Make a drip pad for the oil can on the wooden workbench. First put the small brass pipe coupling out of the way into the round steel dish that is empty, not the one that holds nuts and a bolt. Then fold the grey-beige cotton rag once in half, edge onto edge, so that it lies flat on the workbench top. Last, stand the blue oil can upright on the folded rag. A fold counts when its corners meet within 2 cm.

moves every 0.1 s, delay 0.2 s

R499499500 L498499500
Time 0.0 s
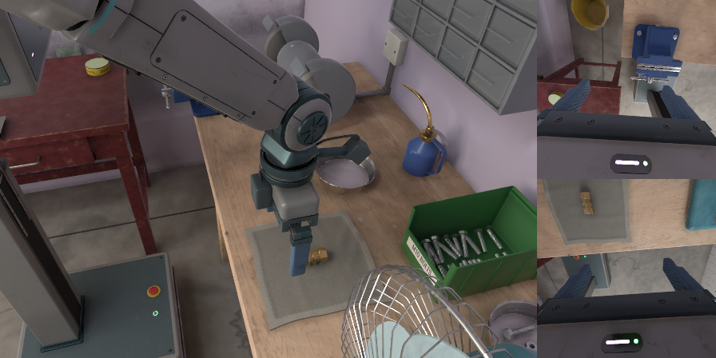C544 R506622345500600500526500403110e448507311 L442602553500600500526500403110e379483565

hold
R498500502502503499500
R498501505505506499500
R498502510508511498500 L499499500
R498503514512516498500
R499503519516522497500
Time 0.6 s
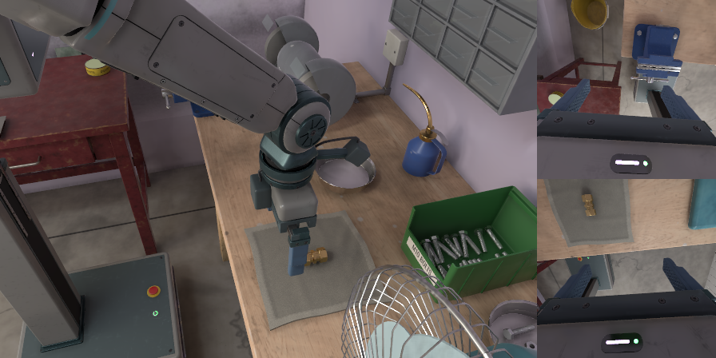C544 R506623346501600504520504402110e447508309 L442603553500600500525500403110e378483565

R500503523520528498500
R502502526524533499500
R504500529528538500500
R507496531532542501500
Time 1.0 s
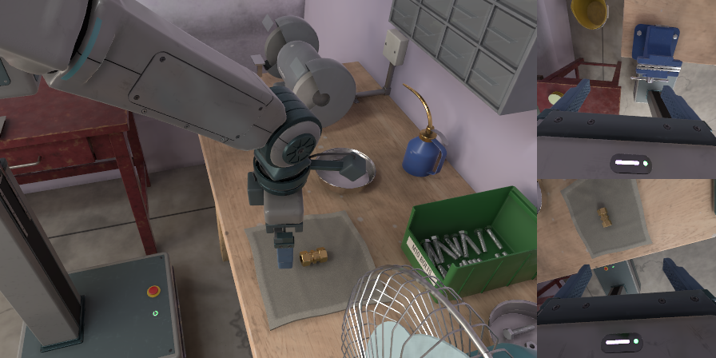C544 R507625353508597523492524403110e443514303 L442602553500600500525500403110e379483565

R510492532536547504500
R513487530540550507500
R516483527544553510500
R520479522548555514500
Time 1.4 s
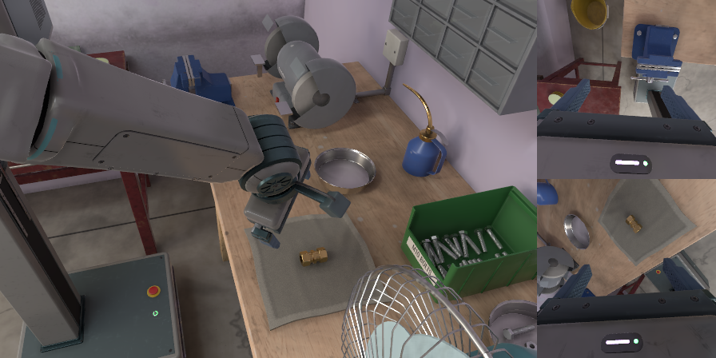C544 R510623364524583551447555435110e436526293 L442602553500600500525500403110e379483565

R523476516553557517500
R526474507557558521500
R527474497562559524500
R527477486566559527500
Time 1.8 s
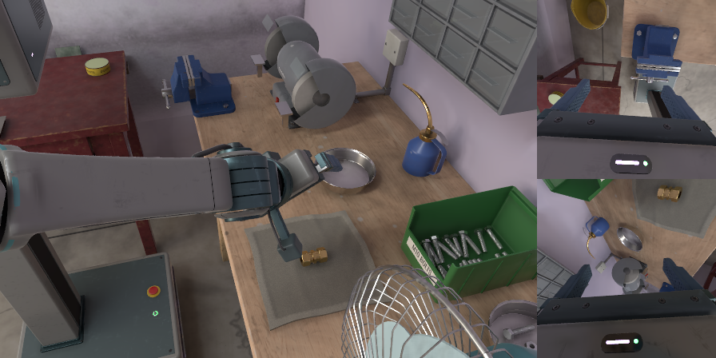C544 R518616370552554566420557516110e426544284 L442602553500600500525500403110e379483565

R526483476570558529500e468578492
R523492467573557530500e471577499
R518503463575555530500
R511514462576554530500
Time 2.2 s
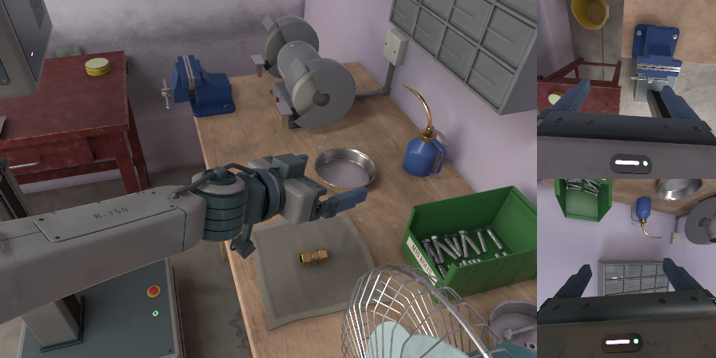C544 R528611364581527552448491585110e416568281 L442602553500600500525500403110e379483565

R503525465576551529500
R495536471574549529500
R488544479572547528500
R481549489569545528500
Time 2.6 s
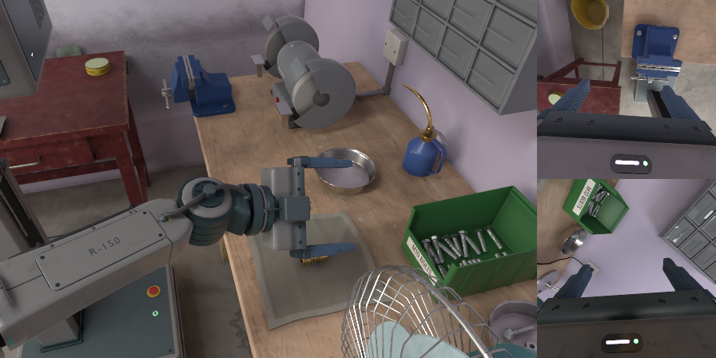C544 R531618352595526520512416554110e408592285 L442602553500600500525500403110e379483565

R475552499564543528500
R471551509559540527500
R468549518554537527500
R467545525548534526500
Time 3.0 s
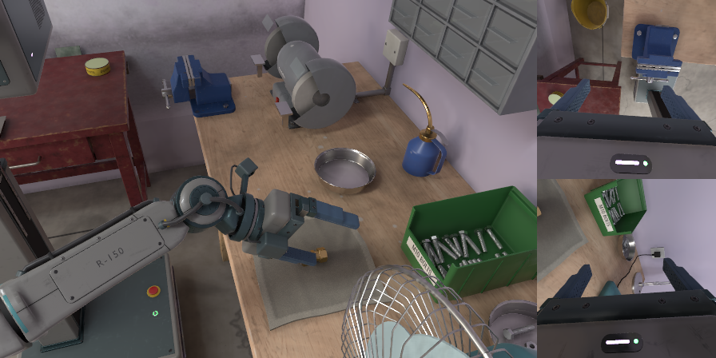C544 R524635350588548501546417469110e404612295 L442602553500600500525500403110e379483564

R467539529543531525500
R467533532537528524500
R469527532531524522500
R472521530526520520500
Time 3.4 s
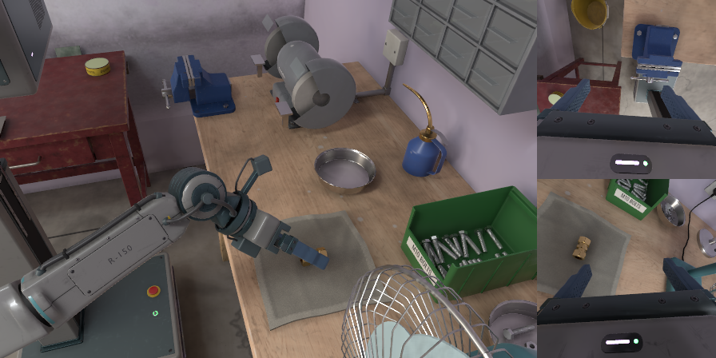C544 R514649359571571502542460419110e402626306 L442603553500600500525500403110e379483564

R475516527521516517500
R479511523517513514500
R484508517512509511500
R489505512508506507500
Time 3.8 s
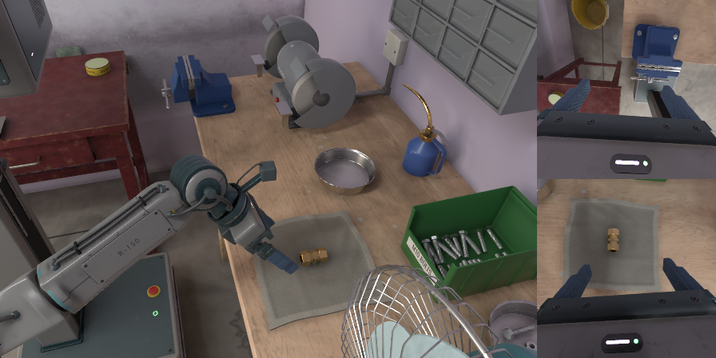C544 R505655368556582510529491405110e402634314 L442603553500600500525500403110e379483564

R494502506504503504500
hold
hold
hold
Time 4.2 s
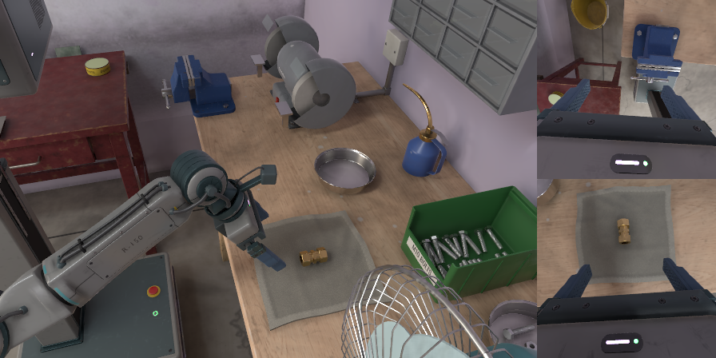C544 R503657371552585513524500403110e402636316 L442603553500600500525500403110e379483565

hold
hold
R498497499
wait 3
R508505502499500503460
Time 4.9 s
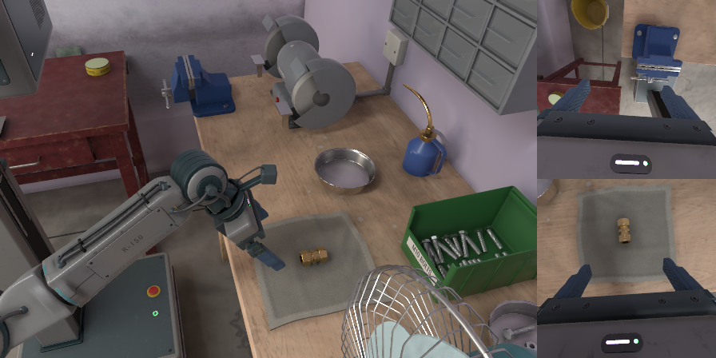C544 R503656371551585513524500403110e402635316 L442603553500600500525500403110e379483565

R517511504499500506460
R529520508498500509460
R536525510497500512500
R537529511497499513460
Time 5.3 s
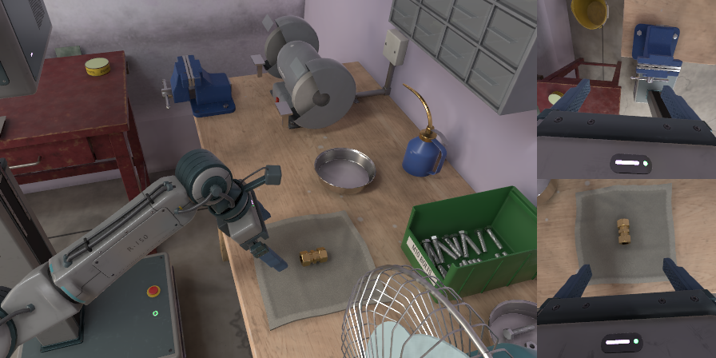C544 R506658372548587512524500403110e407640323 L441602553500600500525500403110e379483564

R534530511497499512480
R527530509498499508500
R520528507
R514525504499500502500
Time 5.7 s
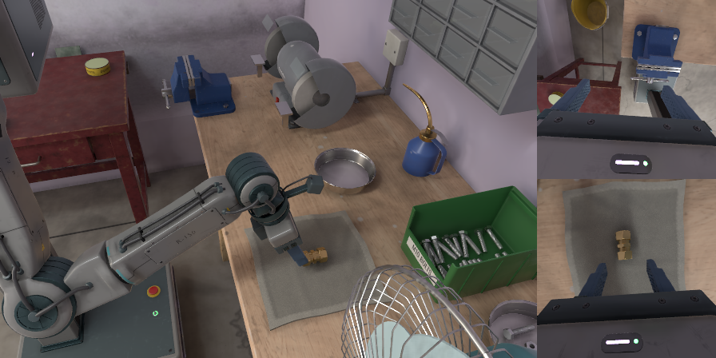C544 R518669375535593509525500403060e419646341 L442603553500600500525500403110e379483564

R510522503
R507514501
hold
R501502500
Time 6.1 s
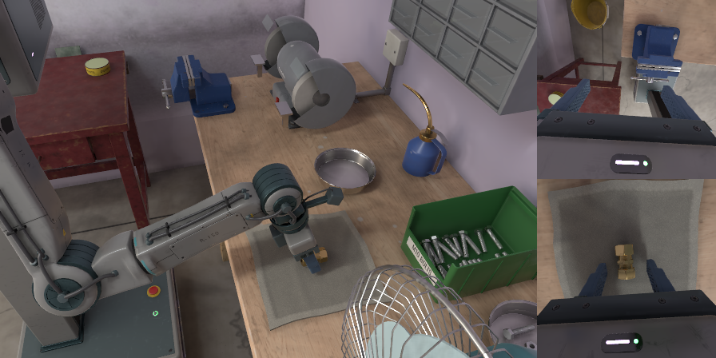C544 R523677377533594509525500403060e421648347 L442602553500600500525500403110e379483565

hold
hold
hold
R499498499500500499460
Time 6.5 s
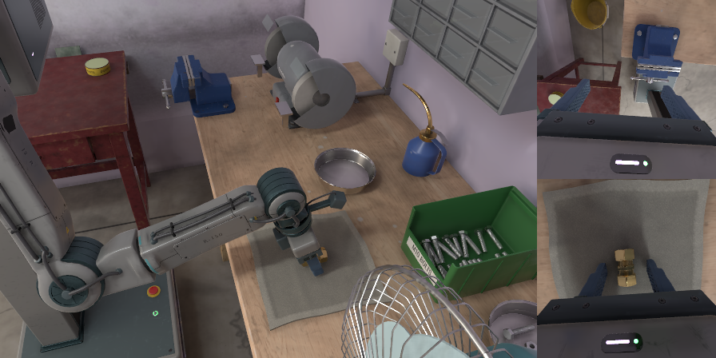C544 R524678377533594508525500403060e421648348 L442603553500600500525500403110e379483565

R499499499500500499460
R499499499500500500460
hold
R499498500500500500460
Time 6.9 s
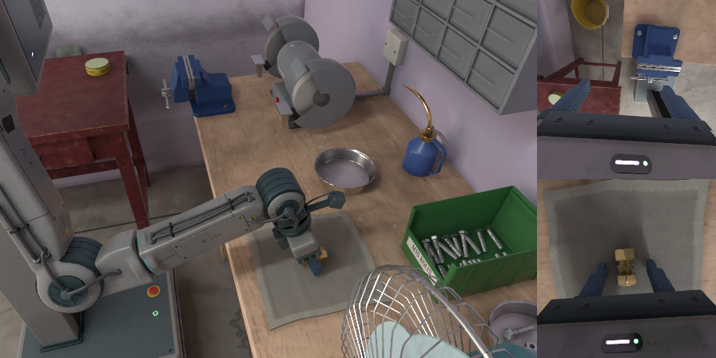C544 R524678377533594508525500403060e421648347 L442603553500600500525500403110e379483565

R499499500500500500469
hold
hold
R500494503
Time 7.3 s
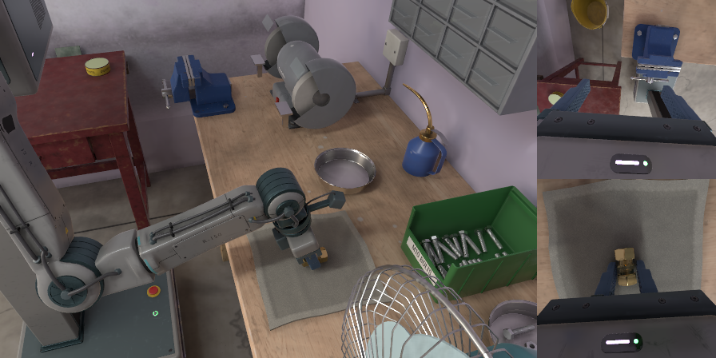C544 R524678377533594508525500403030e421648348 L442603553500600500525500403110e379483565

R503486508
R506475517
R510464527
R514460537
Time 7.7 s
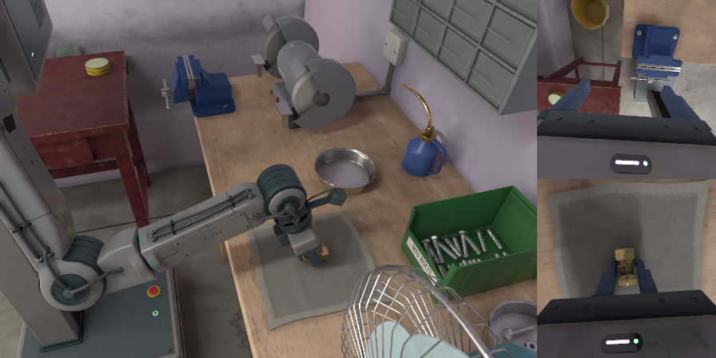C544 R525675379533594508525500403030e423648350 L442602553500600500525500403110e379483565

R517462546
R520471553
R522481557
R523490560
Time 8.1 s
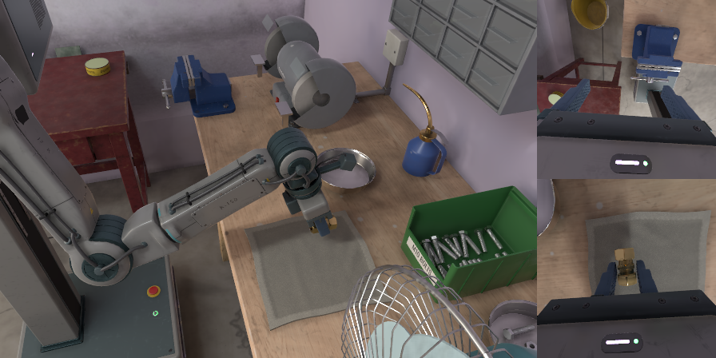C544 R530664393533594508525500403030e433648365 L442603553500600500525500403110e379483565

R523496561500501499500
R523499561
R523501561
R522502560
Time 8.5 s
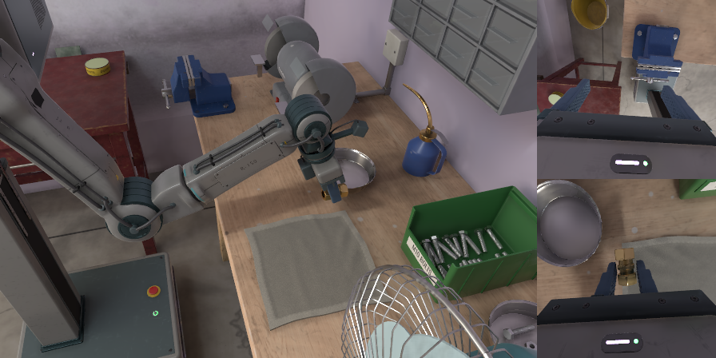C544 R539662412533594508524500403030e439645387 L442603553500600500525500403110e379483565

R521502557
R519501550
R514501539
R509500526
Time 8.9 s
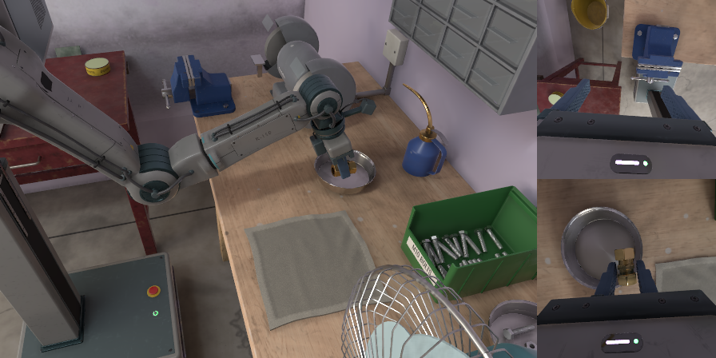C544 R546663432533594508524500403030e445639403 L442603554500600500525500403110e379483565

hold
R501498504
hold
hold
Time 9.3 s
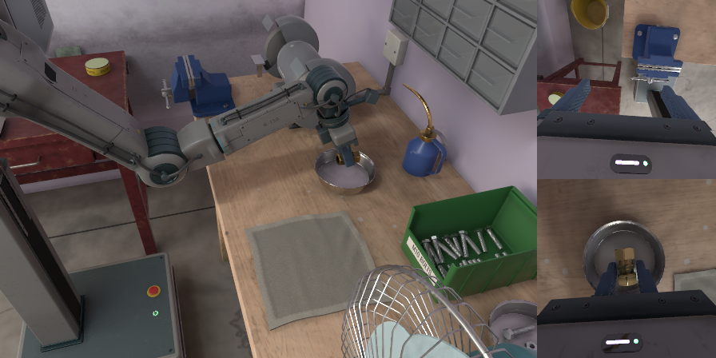C544 R549664438533594508524500403030e447636408 L442603554500600500525500403110e379483565

hold
R500507499
R500515499
R499522498
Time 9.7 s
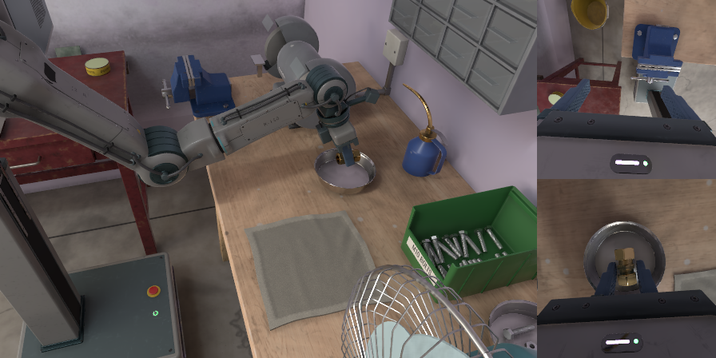C544 R549664439533594508524500403030e447636408 L442603553500600500525500403110e379483565

R499525498
R499524498
R499521499
R499513499
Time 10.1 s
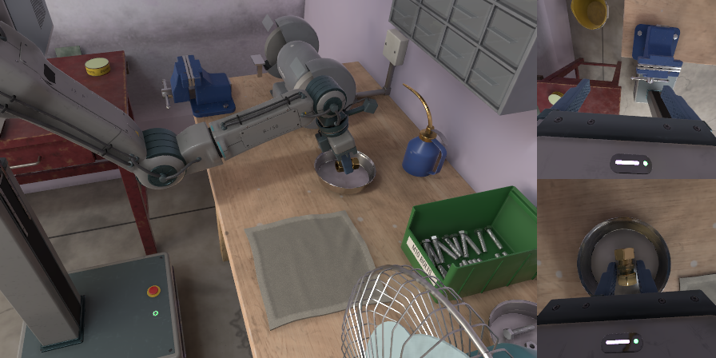C544 R549672438533594508524500403030e446637407 L442603553500600500525500403110e379483565

hold
hold
hold
hold
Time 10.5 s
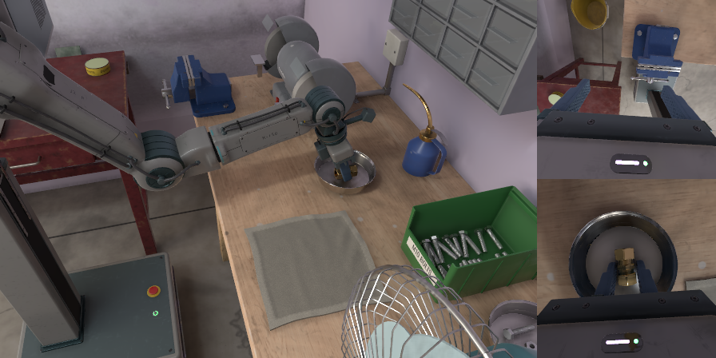C544 R549676438533594508524500403030e445638407 L442603553500600500525500403110e379483565

hold
hold
R499498498
hold
hold
hold
R499499499501500500518
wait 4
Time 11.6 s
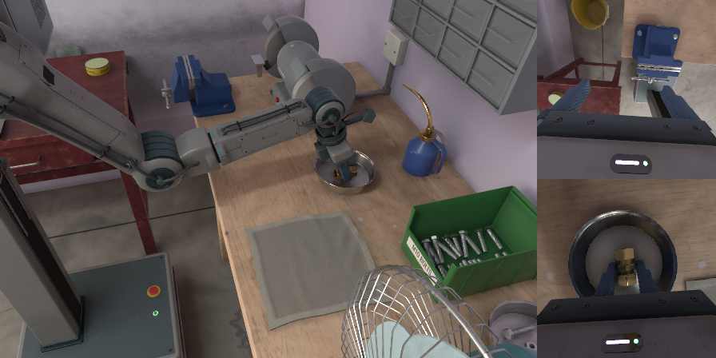C544 R549676438533594509524500403044e445638406 L442603553500600500525500403110e379483565

hold
R498493497
R496484495
R490473489500500500480
R482465480
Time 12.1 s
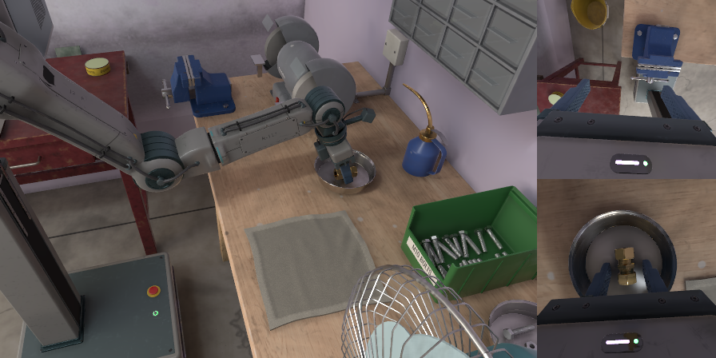C544 R548674438533594509524500403048e445638406 L442603553500600500525500403110e379483565

R472467470
R463479462500501500500
R458493456
R455504453
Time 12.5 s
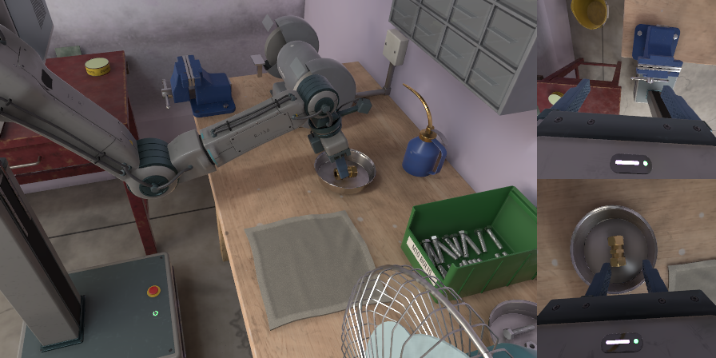C544 R541664430534594509524500403028e440642402 L442603554500600500525500403110e379483565

R456510453
R457513456500501501500
R463511462
R470509470
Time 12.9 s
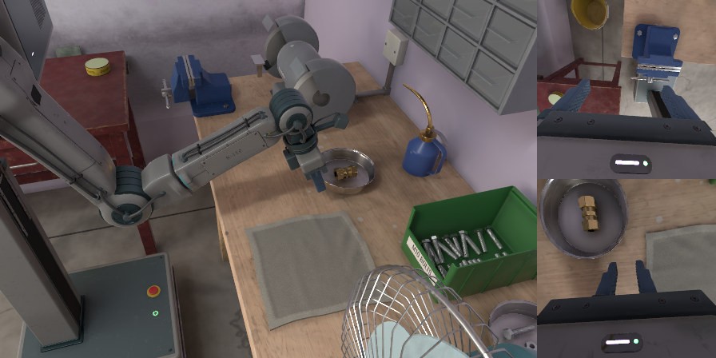C544 R527667415534594508523500403028e428651389 L442603553500600500525500403110e379483565

R480505479
R489503488
hold
hold
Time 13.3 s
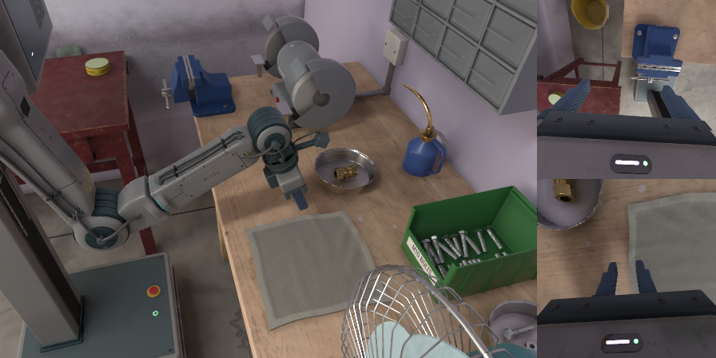C544 R519669407533594508522501402028e421654381 L442603553500600500525500403110e379483565

hold
hold
R499507499
R499516499
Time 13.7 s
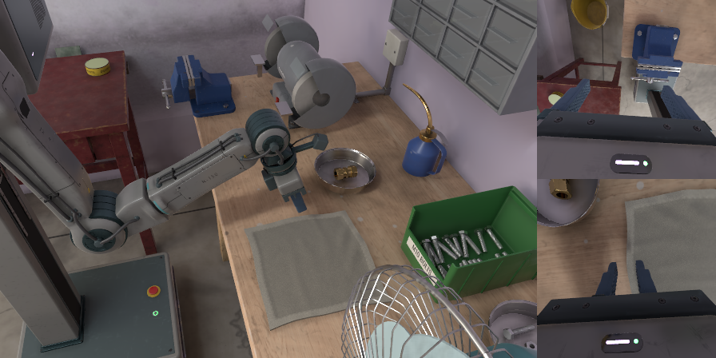C544 R519669407533594508522501402028e421654380 L442603553500600500525500403110e379483565

R499523500
R499525500
R499521500
R499517499
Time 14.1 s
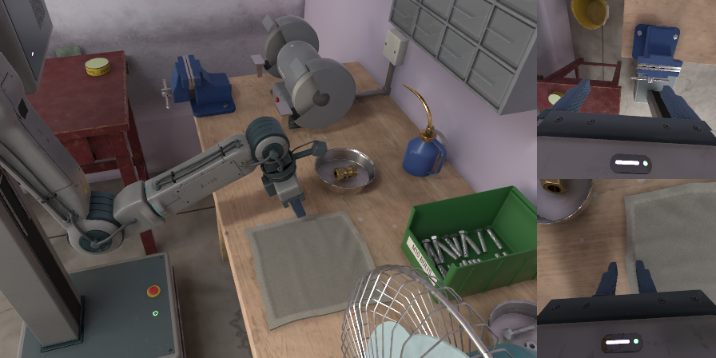C544 R519676407533594508522501402028e418654380 L442603553500600500525500403110e379483565

R499510499
hold
hold
R499501499500500500472
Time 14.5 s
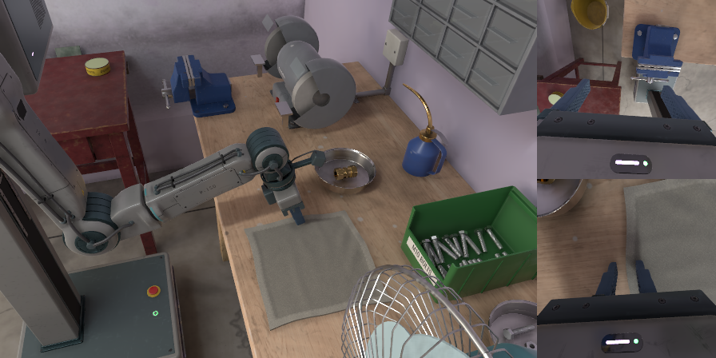C544 R519680407533594508522500402028e417655380 L442603553500600500525500403110e379483565

hold
hold
hold
hold
hold
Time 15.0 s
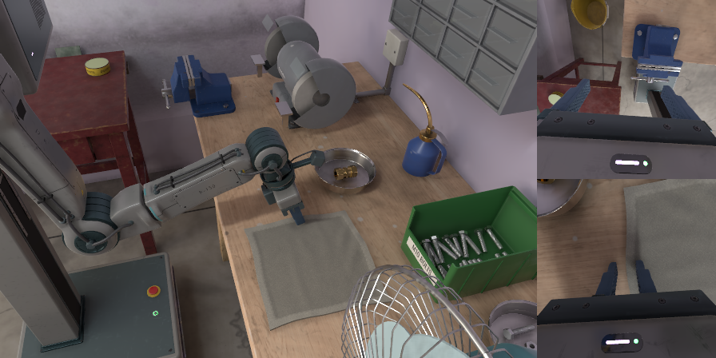C544 R519680407533594508522500402014e417655380 L442603553500600500525500403110e379483565

hold
hold
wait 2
R500498498504500501500
R500493497509500502500
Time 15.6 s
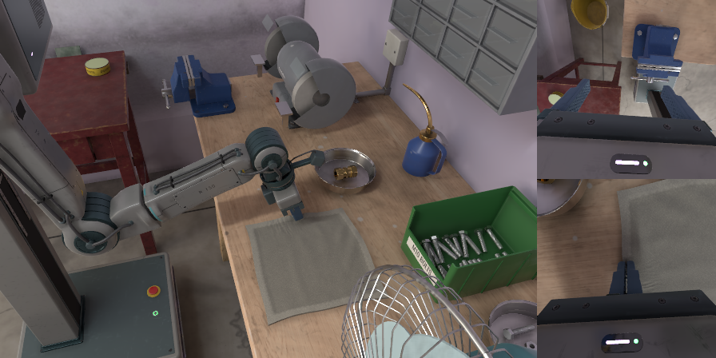C544 R519680407533594508522500402002e417655380 L442603553500600500525500403110e379483565

R501488493515500504500
R502484489520500505500
R503483485523500505500
R503483481524500505500
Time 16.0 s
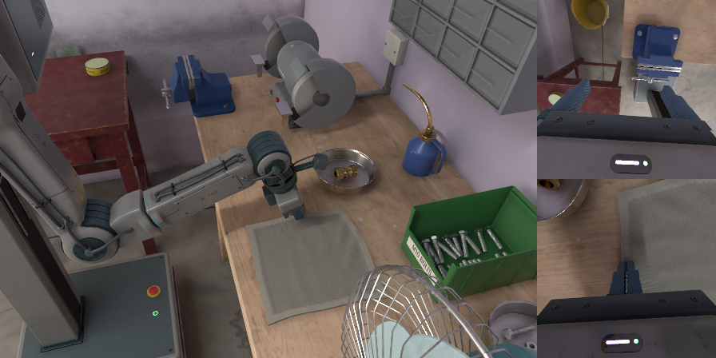C544 R519677406530593520522514403001e419654371 L442603554500600500525500403110e379483565

R504484474524500505500
R506485466520500505500
R508490460509500502500
R509495459496500499500
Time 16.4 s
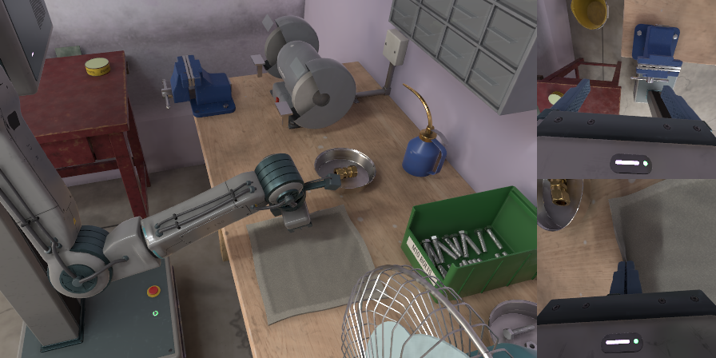C544 R521673398525586544520539410001e423648350 L442603553500600500525500403110e379483565

R508500462486500497500
R507501467480500495500
R506502469476500494500
R506502470476500494500
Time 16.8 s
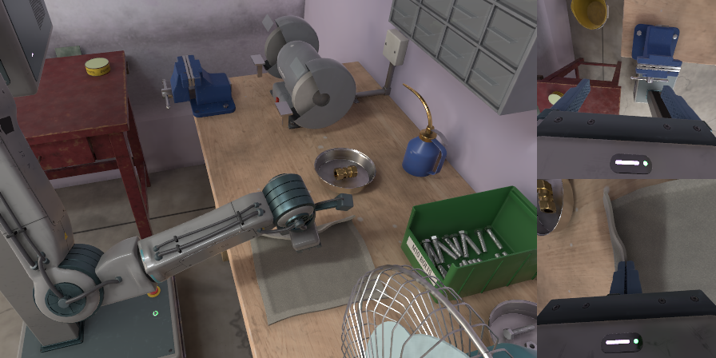C544 R524672385527590535521531407001e424645342 L442602553500600500525500403110e379483565

R507503467478500495500
R508503462483501496500
R509503454489501497500
R511502447
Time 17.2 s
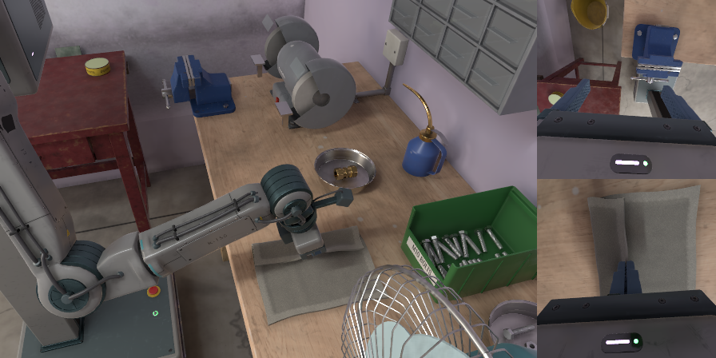C544 R526673375532594513522506403001e424645343 L442603553500600500525500403110e379483565

R512502442
R512502443499500500500
R510504451
R507506464
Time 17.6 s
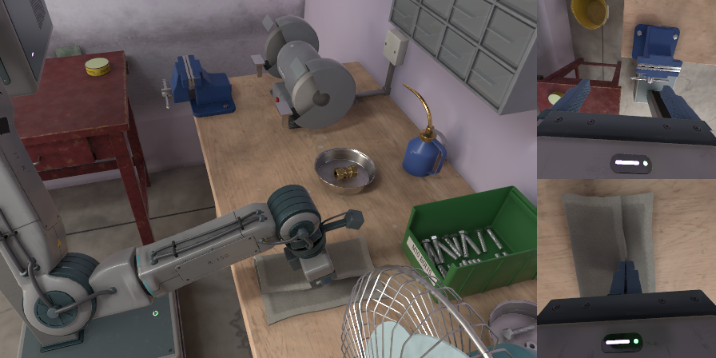C544 R530675357534594508522501402001e425639331 L442602553500600500525500403110e379483565

R504505478
hold
hold
hold
